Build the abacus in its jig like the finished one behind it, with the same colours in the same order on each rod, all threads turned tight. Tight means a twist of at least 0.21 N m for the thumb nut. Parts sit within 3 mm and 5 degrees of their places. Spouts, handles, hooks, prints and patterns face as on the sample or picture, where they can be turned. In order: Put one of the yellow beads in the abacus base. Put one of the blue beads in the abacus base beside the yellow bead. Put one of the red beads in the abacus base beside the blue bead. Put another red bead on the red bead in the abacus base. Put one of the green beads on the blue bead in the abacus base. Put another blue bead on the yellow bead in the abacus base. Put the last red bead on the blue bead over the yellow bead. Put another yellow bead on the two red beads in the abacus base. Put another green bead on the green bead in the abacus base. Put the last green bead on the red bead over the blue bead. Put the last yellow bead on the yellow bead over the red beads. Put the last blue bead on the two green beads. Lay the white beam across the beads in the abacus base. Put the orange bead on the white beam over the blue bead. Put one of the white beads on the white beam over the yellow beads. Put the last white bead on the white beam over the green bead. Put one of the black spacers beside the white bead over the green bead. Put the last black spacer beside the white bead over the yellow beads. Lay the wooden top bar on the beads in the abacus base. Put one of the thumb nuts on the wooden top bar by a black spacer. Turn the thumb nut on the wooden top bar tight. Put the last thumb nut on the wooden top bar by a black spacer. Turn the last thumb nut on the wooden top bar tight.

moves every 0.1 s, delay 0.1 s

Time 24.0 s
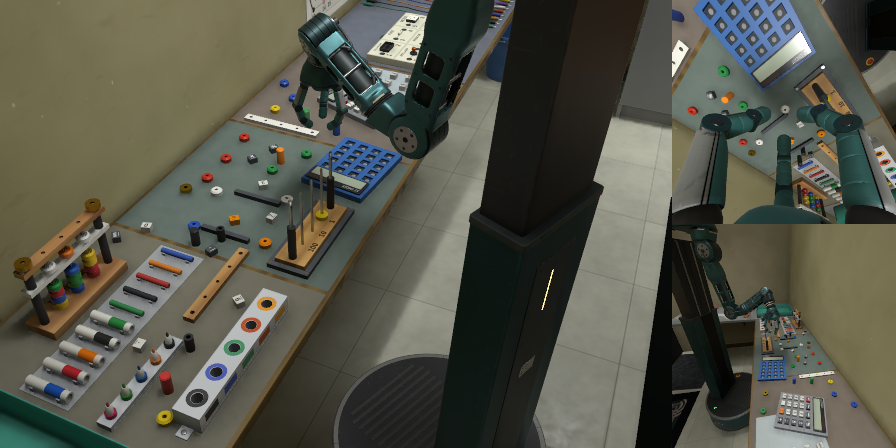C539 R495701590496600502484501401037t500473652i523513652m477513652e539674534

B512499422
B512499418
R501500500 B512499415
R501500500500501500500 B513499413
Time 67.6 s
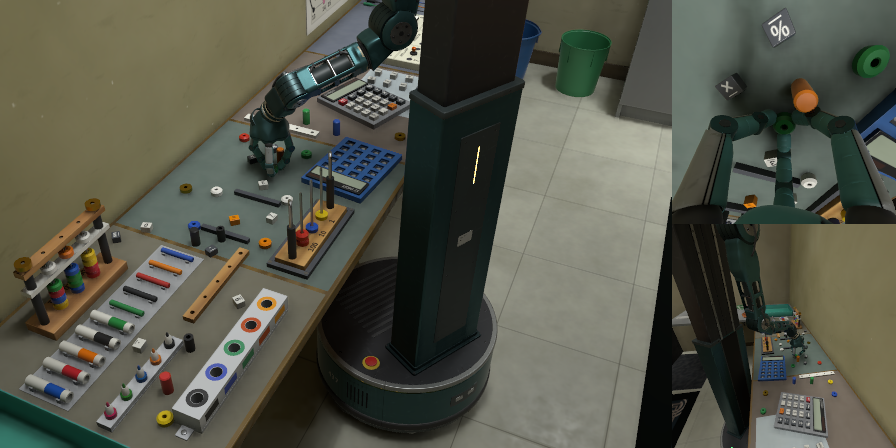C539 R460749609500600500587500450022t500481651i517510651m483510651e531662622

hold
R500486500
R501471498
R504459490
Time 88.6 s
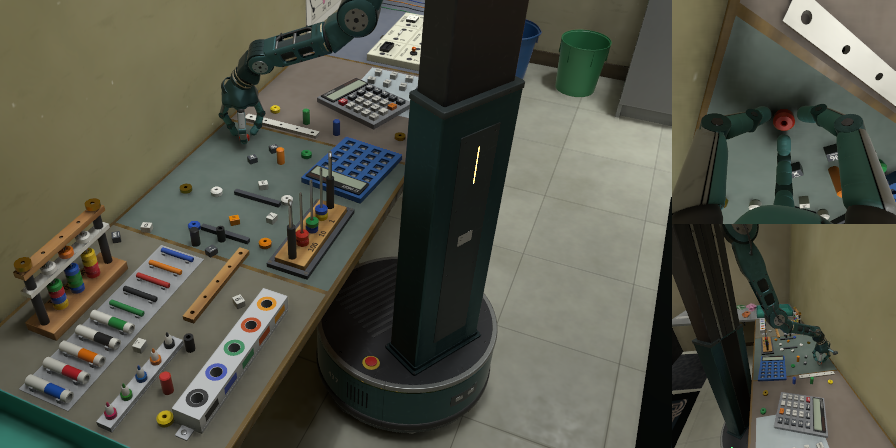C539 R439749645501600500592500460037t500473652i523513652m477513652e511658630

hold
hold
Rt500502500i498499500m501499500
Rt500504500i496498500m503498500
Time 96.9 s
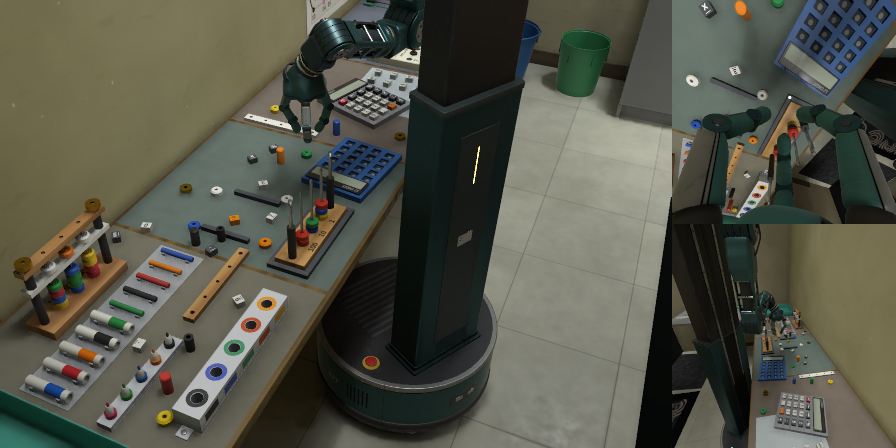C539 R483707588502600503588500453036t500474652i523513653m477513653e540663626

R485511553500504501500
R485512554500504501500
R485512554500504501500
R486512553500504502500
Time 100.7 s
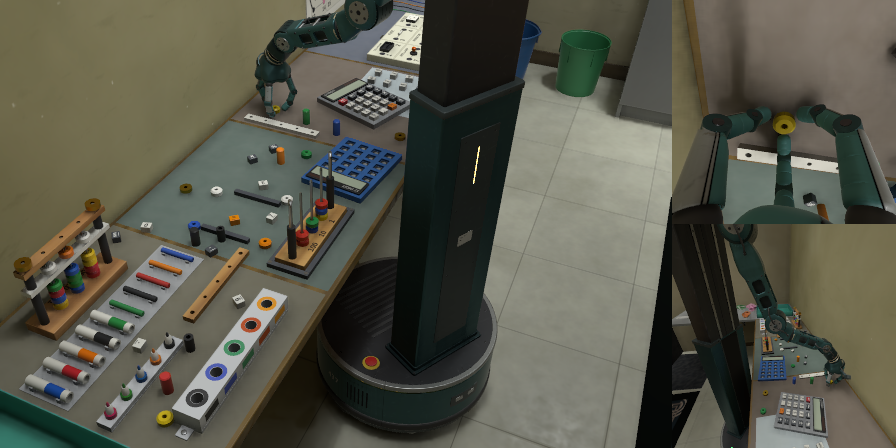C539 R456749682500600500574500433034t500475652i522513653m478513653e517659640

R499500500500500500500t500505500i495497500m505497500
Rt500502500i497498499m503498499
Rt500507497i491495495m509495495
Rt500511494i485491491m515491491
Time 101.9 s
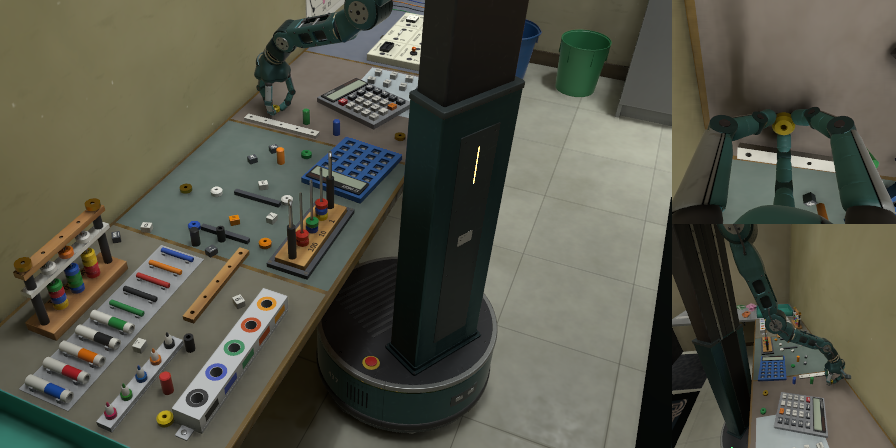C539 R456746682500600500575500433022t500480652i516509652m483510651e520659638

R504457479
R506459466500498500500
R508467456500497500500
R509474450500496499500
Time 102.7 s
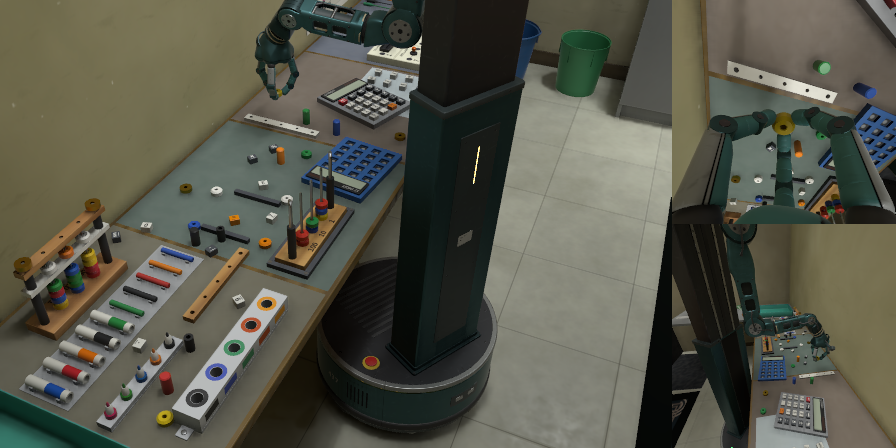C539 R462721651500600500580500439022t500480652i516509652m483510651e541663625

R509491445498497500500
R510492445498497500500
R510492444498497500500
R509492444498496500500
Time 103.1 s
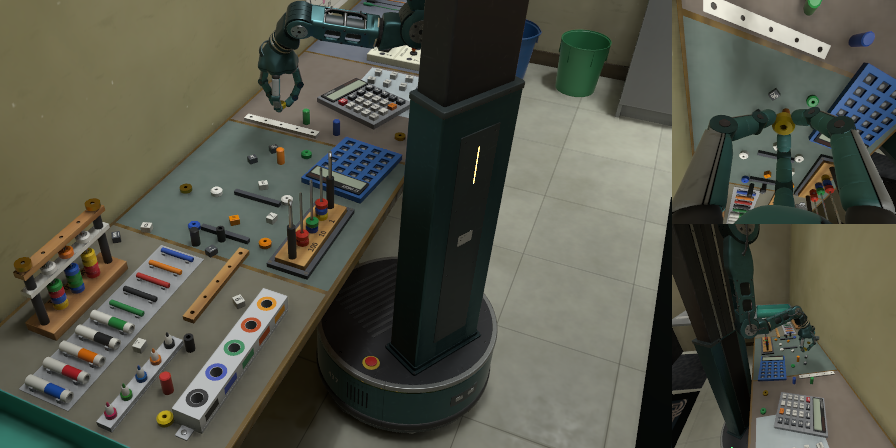C539 R466717628499600499582500443022t500480652i516509652m483510651e546663626

R509492444498496500500
R509492443499497500500
R509492443499497500500
R508492443498496500500
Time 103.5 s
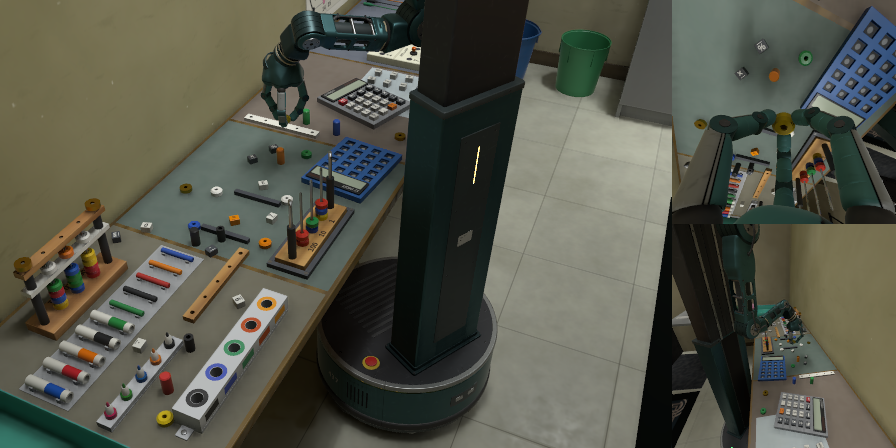C539 R470714605499600498585500447022t500480652i516509652m483510651e543663627

R509491444498496500500
R509491444499497500500
R509491444499497500500
R509492443499497500500
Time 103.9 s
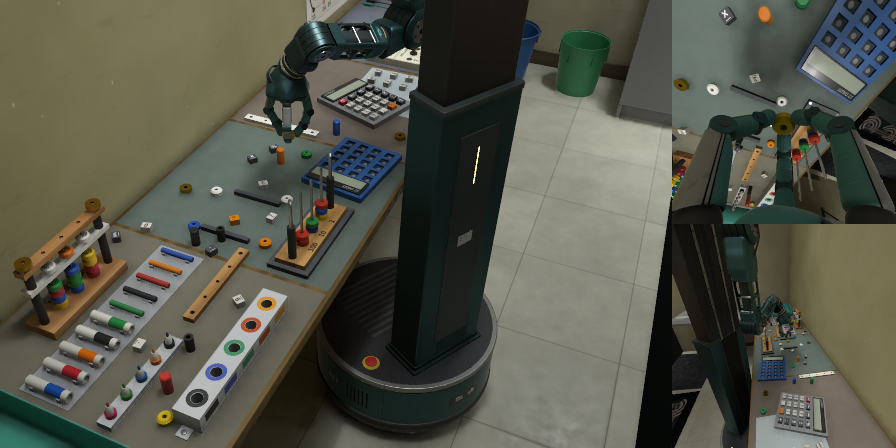C539 R474710582498600497587500451022t500480652i516509652m483510651e535663620

R509492444499496500500
R509492444499496500500
R509492444499497500500
R510493444499497500500
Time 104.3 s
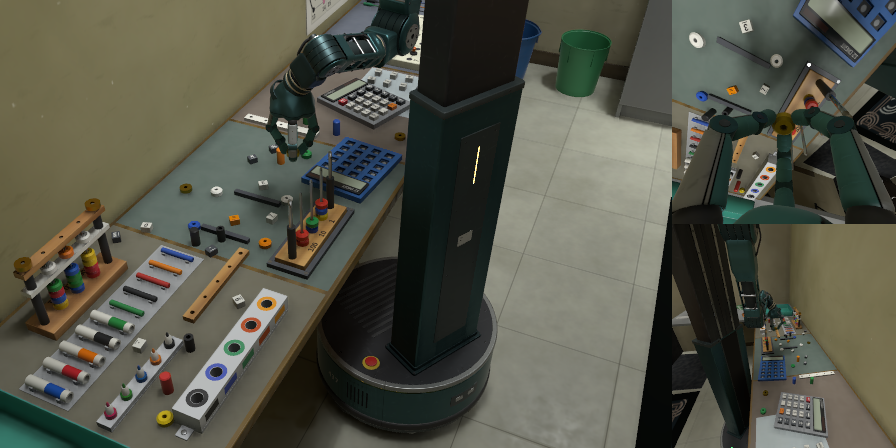C539 R478707559498600496590501455022t500480652i516509652m483510651e529660607

R510496446499497500500
R508503454499497500500
R506508466
R503507482499499499500
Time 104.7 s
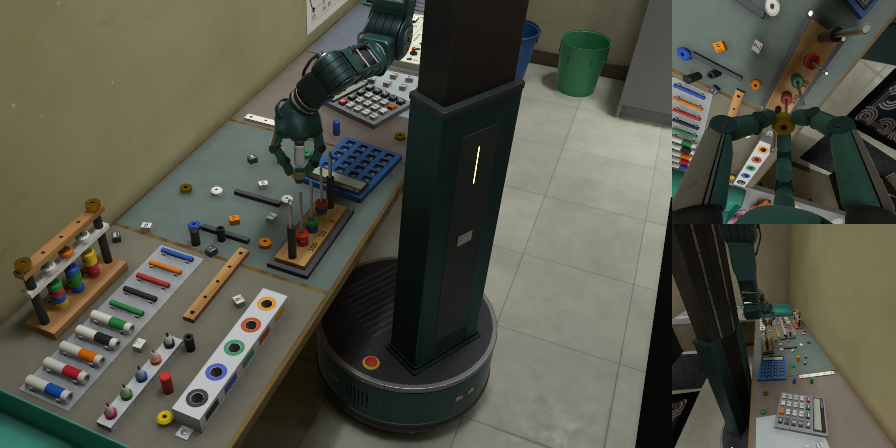C539 R482707538497600496591501459022t500480652i516509652m483510651e526655593

hold
hold
R500500501
hold
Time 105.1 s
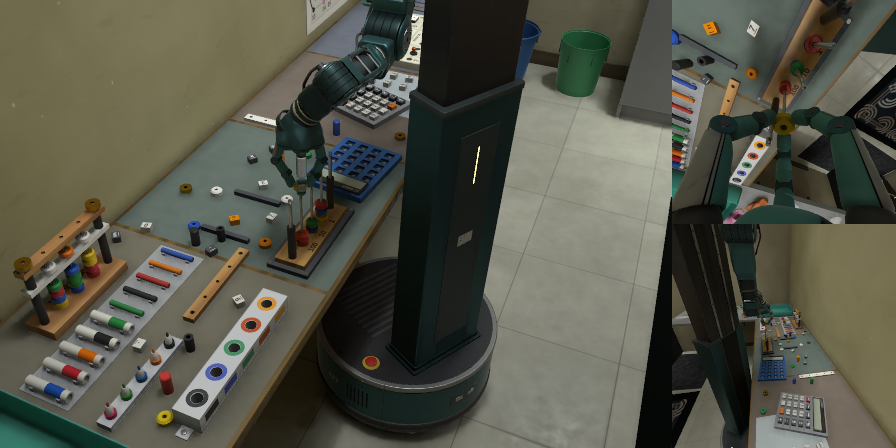C539 R483708536498600495591500459022t500480652i516509652m483510651e526655592

hold
R500505500
R499511501
R499514502501499500500
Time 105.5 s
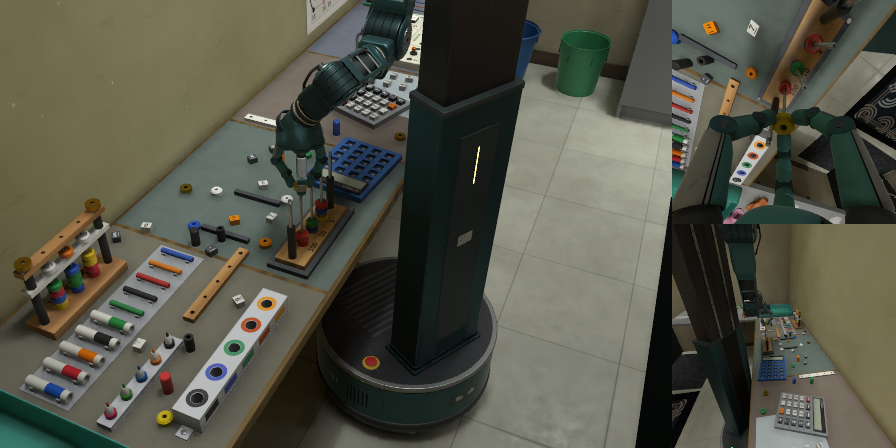C539 R483709535498600495591500460022t500480652i516509652m483510651e526655592

R500516501
R500525501
R500535501
R500541501
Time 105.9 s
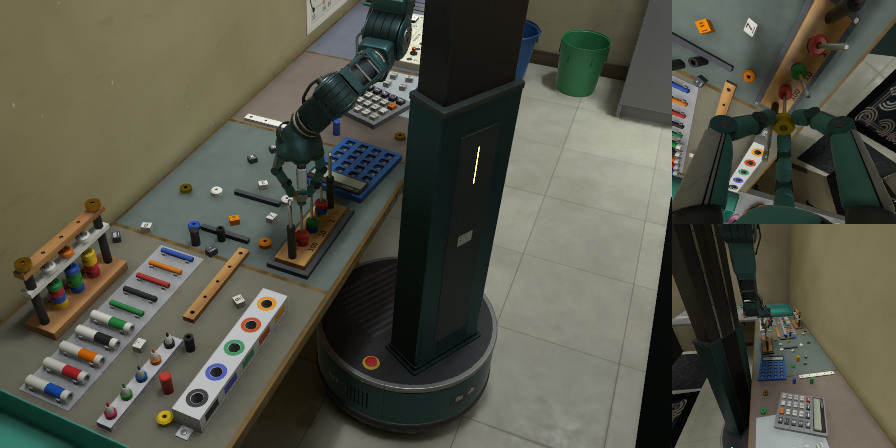C539 R482718535498600496592500460022t500481652i516509651m483510651e525654591

R500541501
R500535501
R500525501i485491492m515490492
R500514501
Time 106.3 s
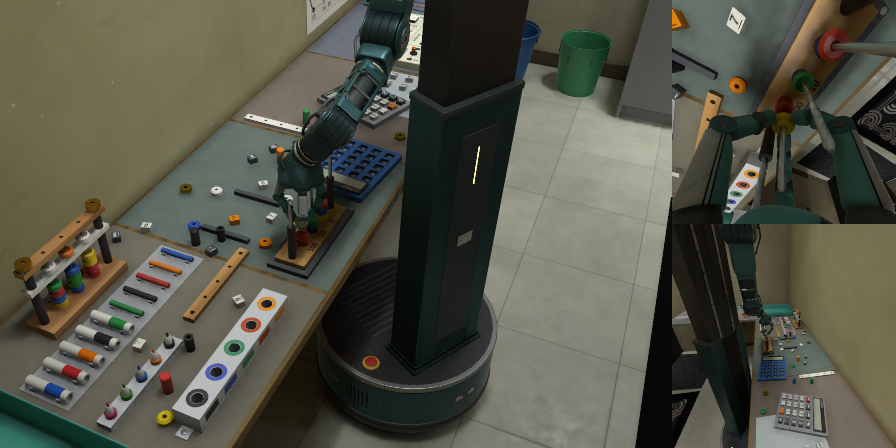C539 R482733535498600496592500460022t500481652i516509651m483510651e524652587

hold
hold
hold
Rt500506497i492495496m508495496
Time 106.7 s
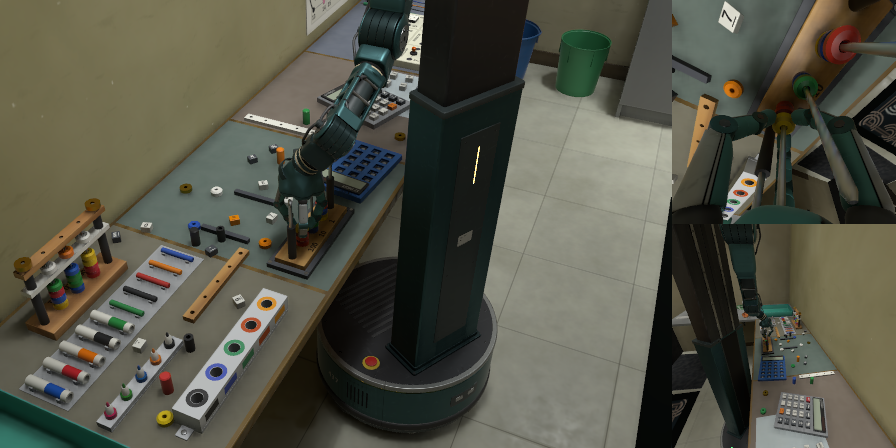C539 R482735535498600496592500460022t500481652i516509652m483510652e524652587

Rt500499500i499500500m501500500
Ri501500500m499500500
Rt500498500i501501500m499501500
Rt500498500i502501500m499501500
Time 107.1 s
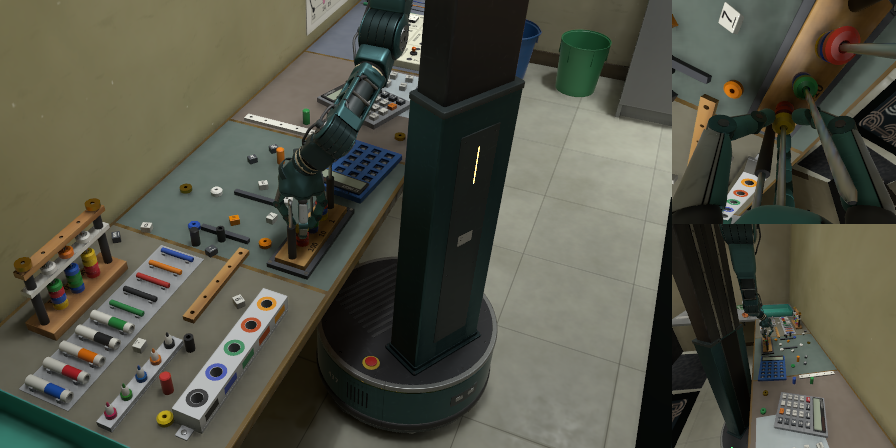C539 R482735536498600496592500460026t500479652i518510652m481511652e524652587

Rt500497500i502501500m498501500
Ri503502500m498501499
Rt500498500m498501499
hold
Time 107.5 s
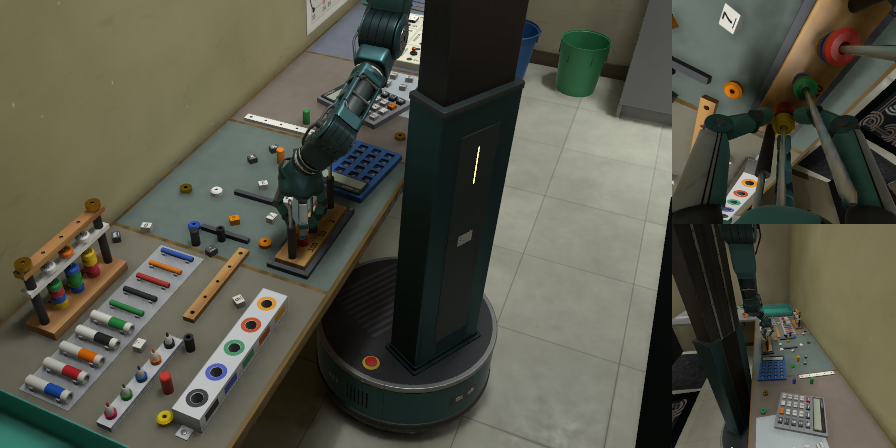C539 R482735536498600496592500460031t500476652i520512652m479512652e524652587

Rt500499500i502501500m499501500
Rt500498501m499501501
Ri502501501
R500492500
R500479500t500499500i501501500
R500463500499501500500
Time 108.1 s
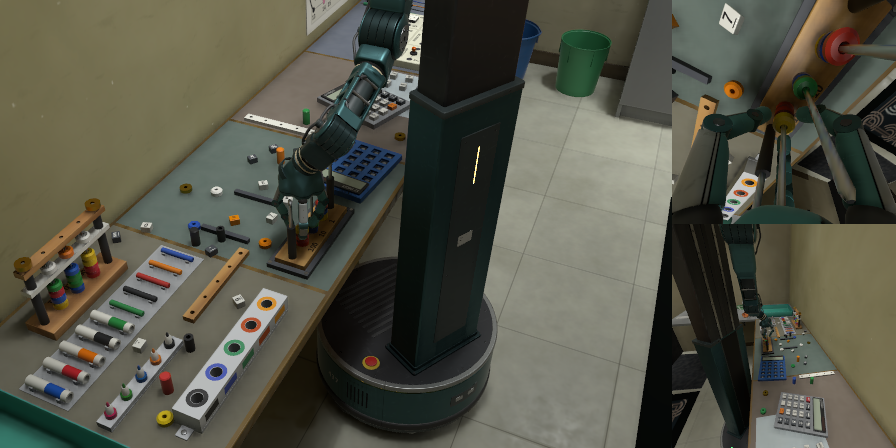C539 R482733536498600496592500460036t500474653i523513653m477513652e524653589

R500450501
R500444505
R500444510
R499460523
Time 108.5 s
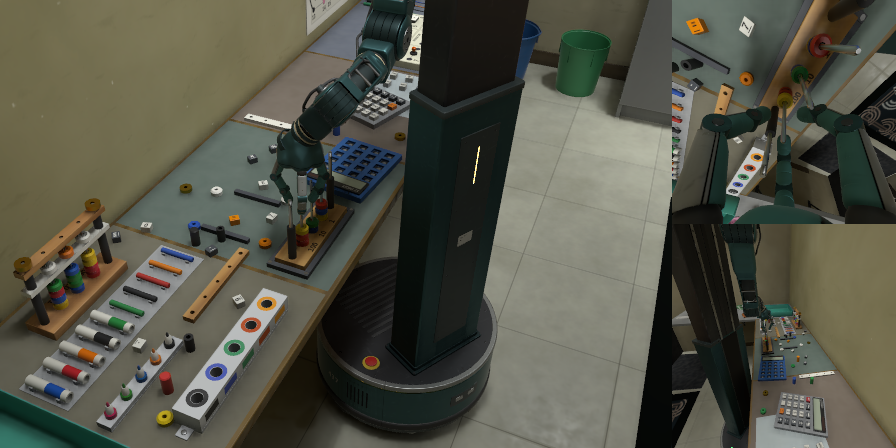C539 R482713537498600495591500459037t500473653i523513652m477513652e526656594

R499484541
R499504555501500500500
R499513560
R499516560501500500500
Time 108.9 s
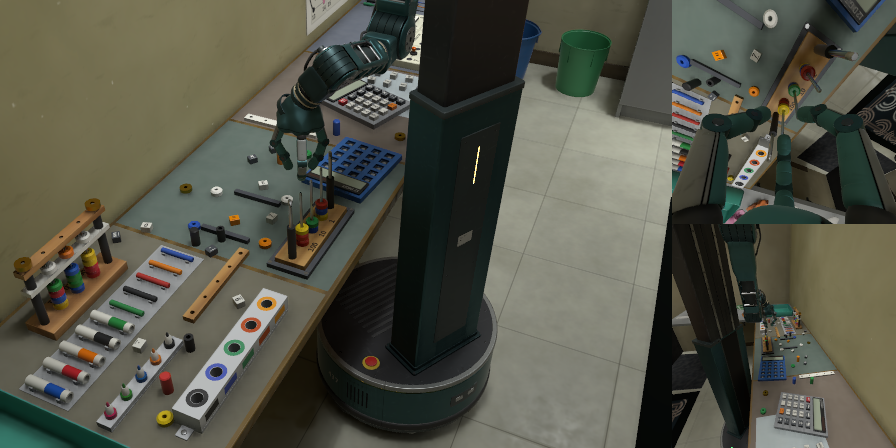C539 R482707554498600495591500459037t500473653i523513652m477513652e531661610

R499518558502500500500
R499518557
R499518557502500499500
R500518557
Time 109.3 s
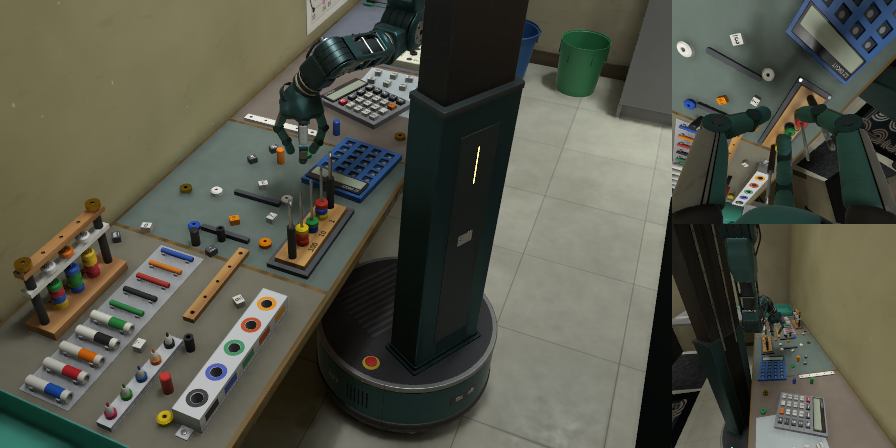C539 R481714578498600497591500459037t500473653i523513652m477513652e540663626

R500518557502500500500
R499518558
R499518558502500500500
R499519557
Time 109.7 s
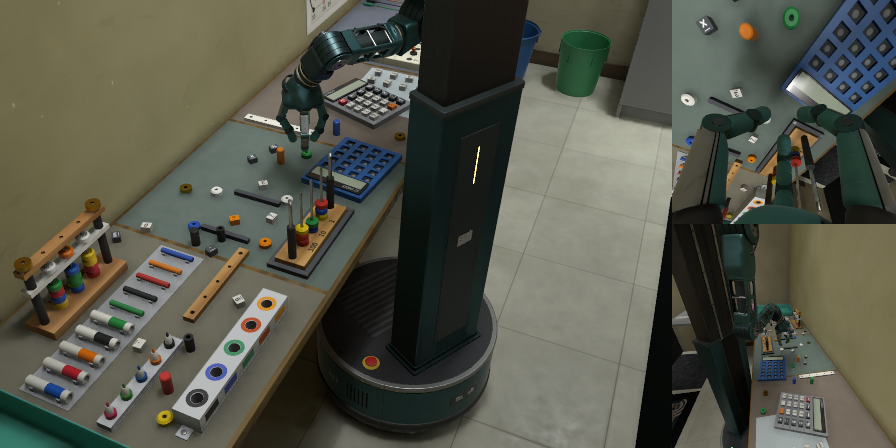C539 R481722602500600498591500460037t500473653i523513652m477513652e553661633

R499522555
R499524548
R500526536
R500521522
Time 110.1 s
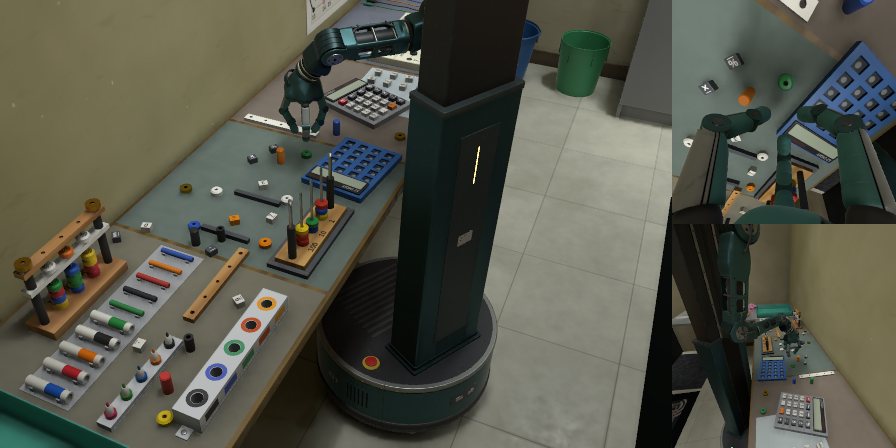C539 R480731623500600499591500459037t500473653i523513652m477513652e560660629

R500511510
R499503502
hold
hold
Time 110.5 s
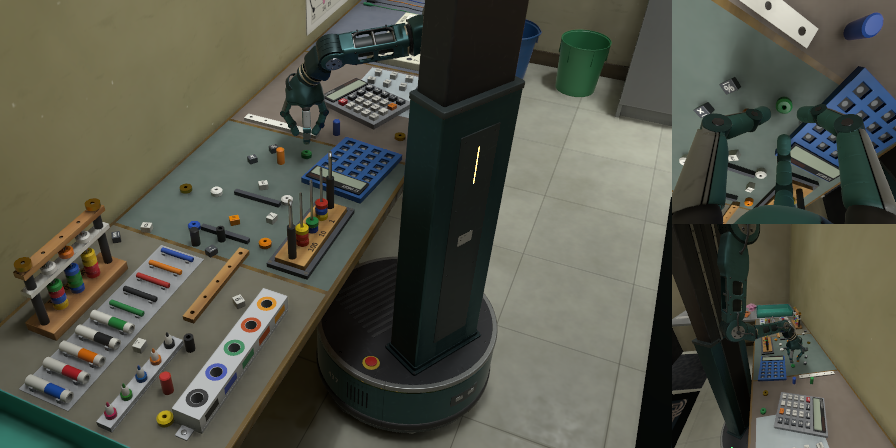C539 R480735627500600499591500460037t500473653i523513652m477513652e560660628

hold
R500510500
R500520499501500499500
R500525499
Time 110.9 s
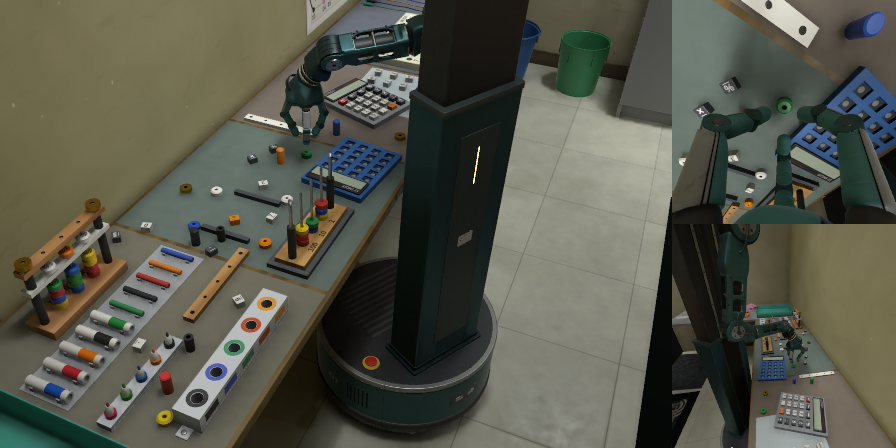C539 R480738627500600500591500460037t500473653i523513652m477513652e558661628

R499523499
R500521499
R500517500
R501511500
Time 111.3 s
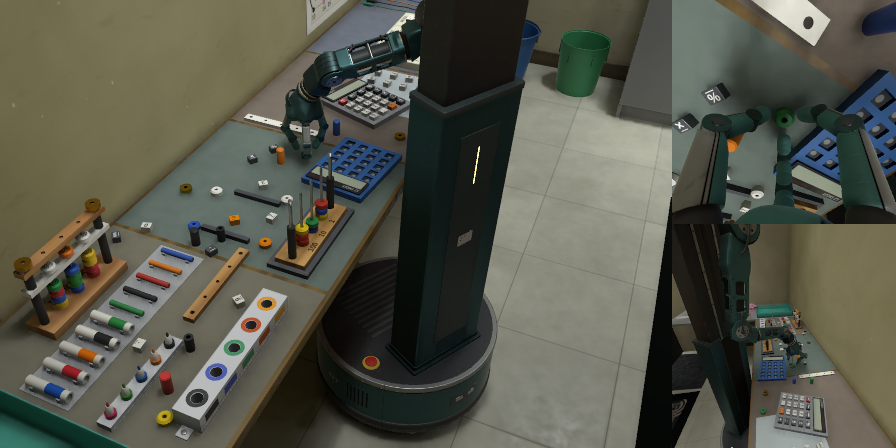C539 R480747626501600501591500460037t500473653i523513652m477513652e555661628

hold
hold
hold
Rt500505500i496498500m504498500
hold
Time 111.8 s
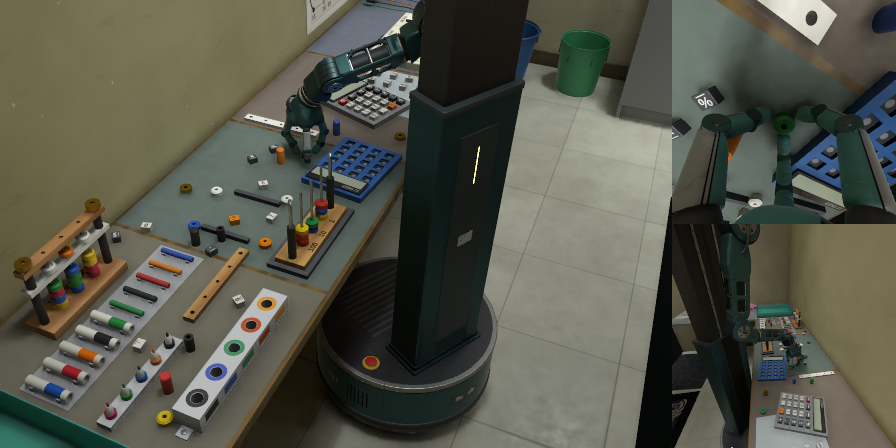C539 R480749626500600500591500460036t500474652i523513652m478513652e555662628

Rt500505500m504498500
Rt500505500i496498500m504498500
Ri496498500m504498500
Rt500503499i497498499m504498499
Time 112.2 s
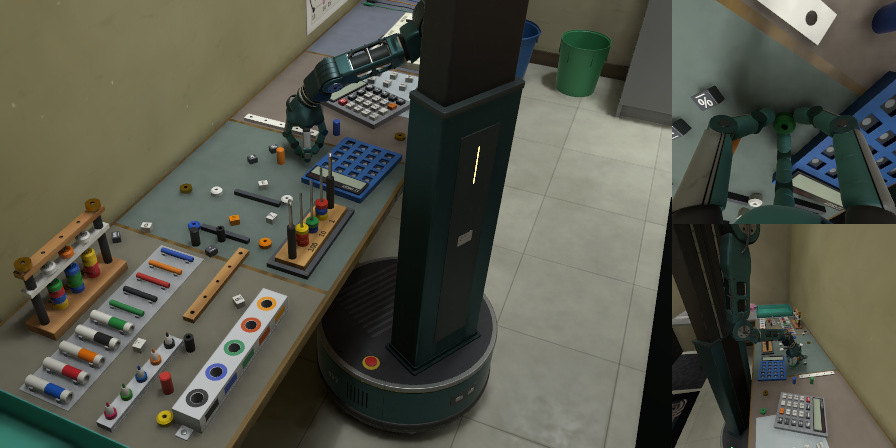C539 R480749626500600500591500460025t500480653i519511652m482511653e555662628

Rt500507496i491495495m510494495
Rt500512494i485491492m516491491
hold
Rt500512494i485491492m516491491
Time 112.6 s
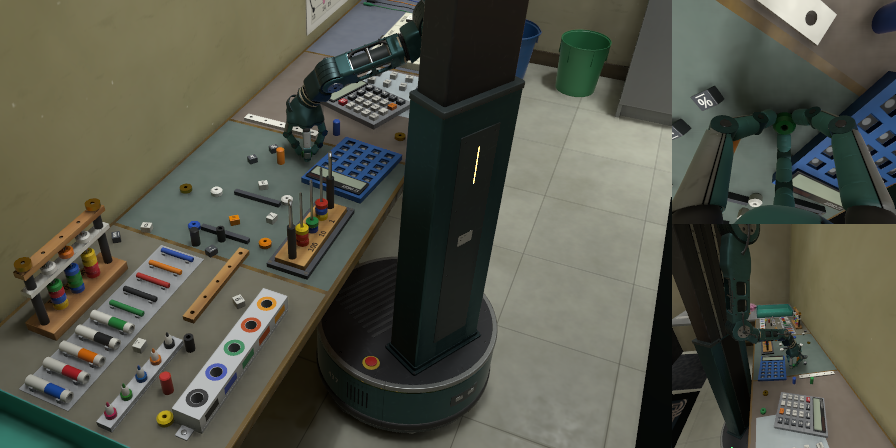C539 R480749626500600500591500460022t500481652i517510651m483510652e555662628

hold
hold
R500486500
R500472498
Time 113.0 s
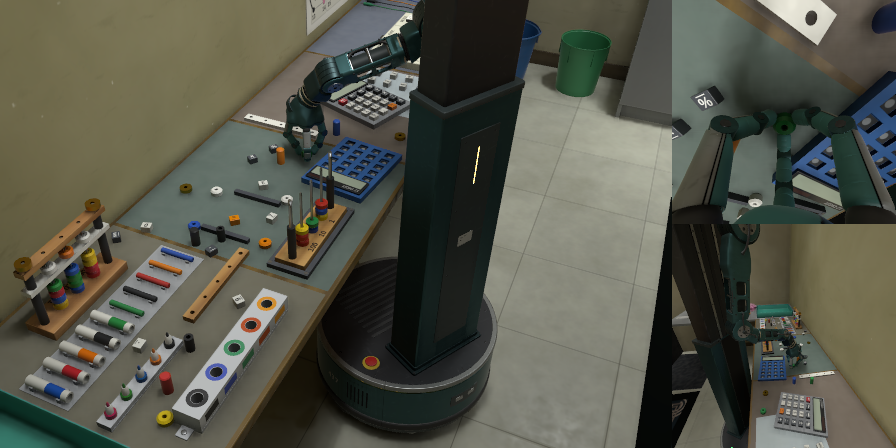C539 R480747626500600500591500459022t500482651i517510651m483510652e555661628

R501460489
R501455477
R502459464
R503467454
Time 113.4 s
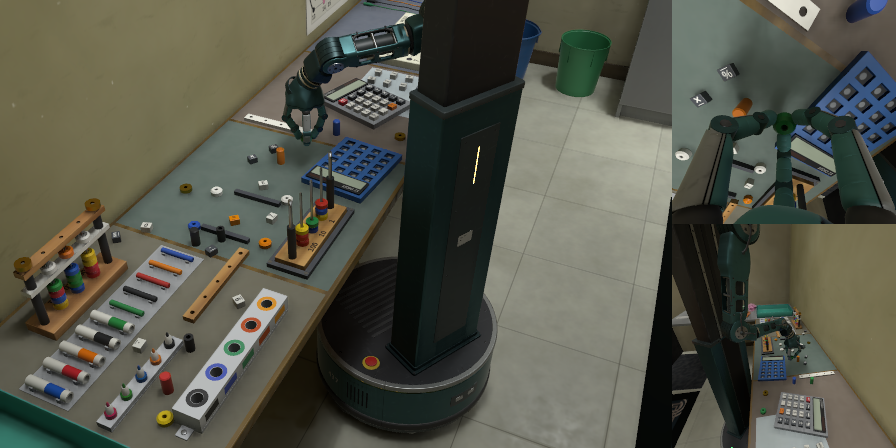C539 R481730618500600501592500460022t500482651i517510651m483510652e558661632

R503474447
R503476444
R503478443
R503479443
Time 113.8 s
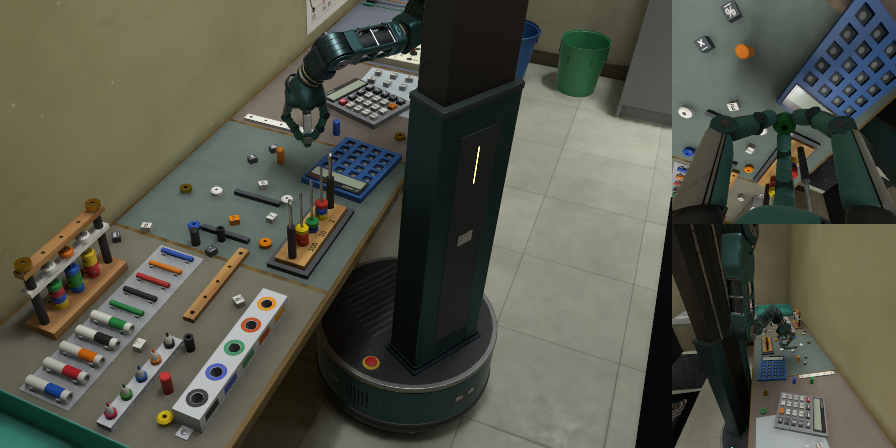C539 R483720596500600501592500460022t500482651i517510651m483510652e548662633

R503479443
R504479443
R504479443
R504480444
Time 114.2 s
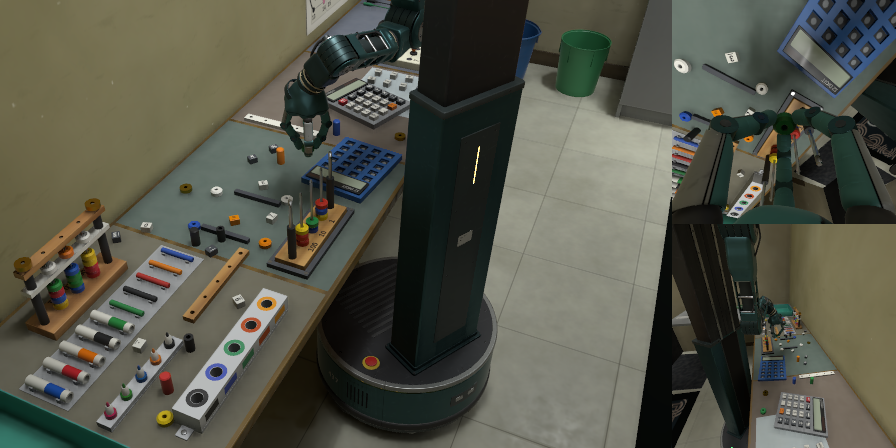C539 R485711573500600501591500460022t500482651i517510651m483510652e536663620

R504482444
R505486445499500500500
R505496454
R504505466
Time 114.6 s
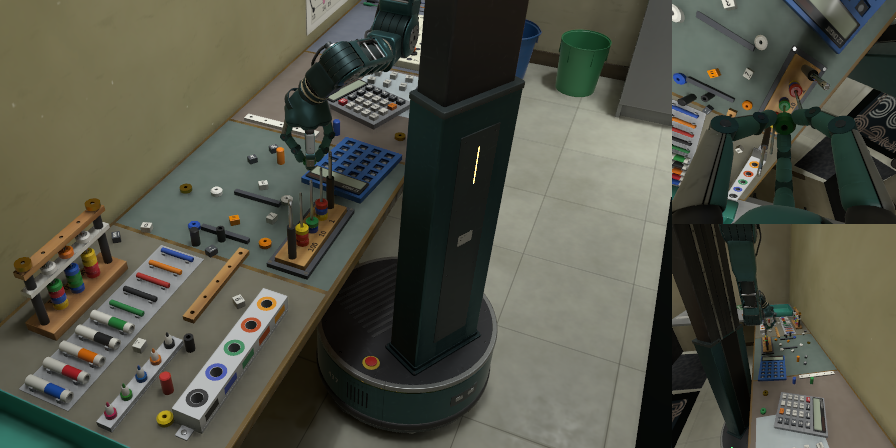C539 R487706551500600500591500459022t500482651i517510651m483510652e530659603

R502506482
hold
hold
hold
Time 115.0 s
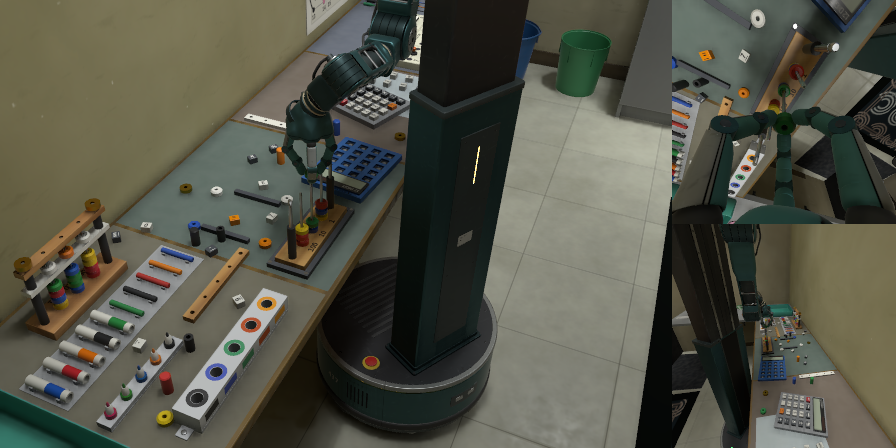C539 R487708546500600500591500460022t500482651i517510651m483510652e529658599

hold
hold
R499506500
R499511500
